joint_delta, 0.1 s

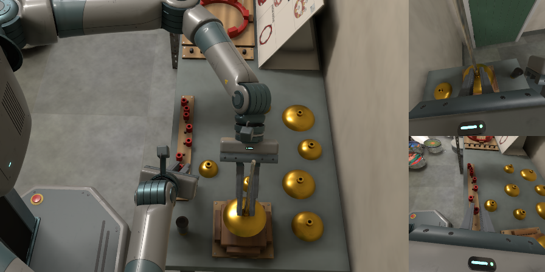R joints 81 39 -97 126 -114 40 15, 501 29 68, 14 69 -71, 98 -20 0, 16. L joints 83 21 -86 85 -73 52 -35, 660 -110 122, -1 -71 -71, -100 1 0, 17. Torso joints 597. Base. Camera 581 -588 1134, -2 56 -83, 100 3 0

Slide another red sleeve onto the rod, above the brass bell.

R510504508508505509514494 L476499481494491474482494 B500500500
